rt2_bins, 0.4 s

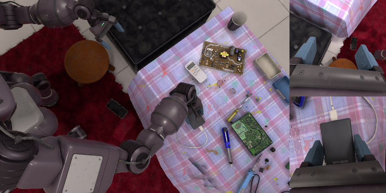R 775 -470 52, -5 -65 -76, -100 7 0, 68. L 681 31 150, 21 -68 -70, -95 -30 1, 90. Camera 563 -362 1058, 8 10 -99, 80 -59 0

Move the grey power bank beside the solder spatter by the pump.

0 127 81 125 128 128 141 102 128 128 128 128 128 128 12
